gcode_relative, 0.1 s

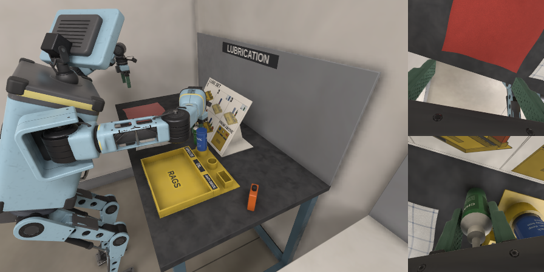R 604 -100 74, 0 0 -100, 37 -93 0, 35. L 422 481 212, -1 0 -100, 0 -100 0, 110. Base. Camera 148 -901 629, 45 72 -53, 84 -54 -1

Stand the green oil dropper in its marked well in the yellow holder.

T1 G91 G1 X0.0 Y0.0 Z8.5 A0.0 B0.0 C0.0 S0.0
